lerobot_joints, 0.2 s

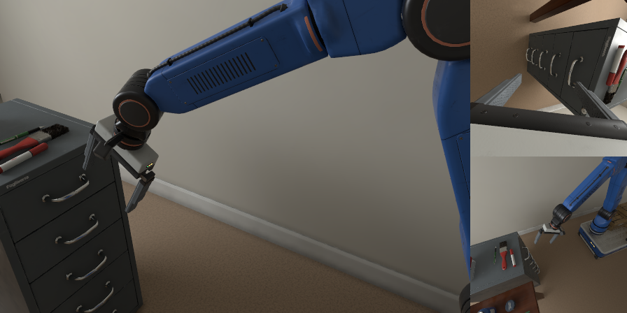R joints -14 18 99 -13 33 113, 1067 90 132, 51 0 -86, 86 0 51, 128. Camera 442 555 631, 46 -73 -51, -85 -53 0
{"j1.pos": -13.8, "j2.pos": 18.2, "j3.pos": 99.3, "j4.pos": -13.0, "j5.pos": 32.9, "j6.pos": 113.0, "grip.pos": 100}

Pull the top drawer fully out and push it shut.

{"done": true}
